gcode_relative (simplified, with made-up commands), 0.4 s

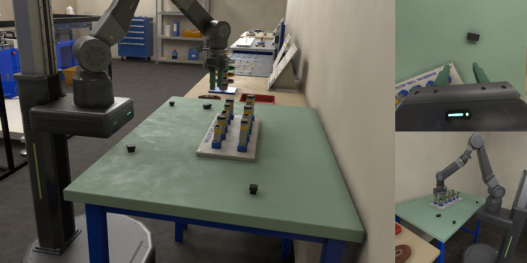R 480 259 120, 0 0 -100, 32 95 0, 56. Base. Camera 664 -1194 431, -16 93 -33, 98 18 3

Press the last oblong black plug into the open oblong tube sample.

G91 G1 X-33.6 Y48.7 Z-49.6 A-0.1 B-0.2 C-10.7 S55.8
